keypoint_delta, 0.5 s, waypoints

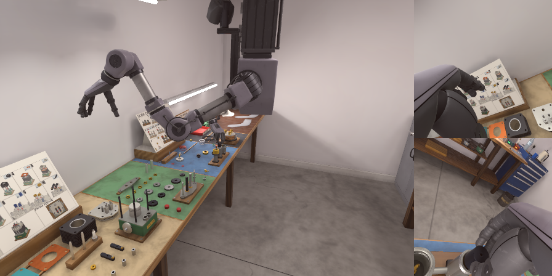R 93 660 1707, 0 100 0, 61 0 -79, 21, tips 15 29 124, 22 66 125, 5 65 125, -12 43 56, -28 40 51. L -402 248 938, 0 100 0, 99 0 -13, 96, tips 15 12 123, 26 -105 124, 5 -106 125, -16 -106 122, -40 -102 103. Base. Camera 1618, 0 35 94, 100 0 0

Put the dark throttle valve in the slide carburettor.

R500518498510500489492500512t501507498i500496499m500496499r500500500l500499500 L500500500 B500500500
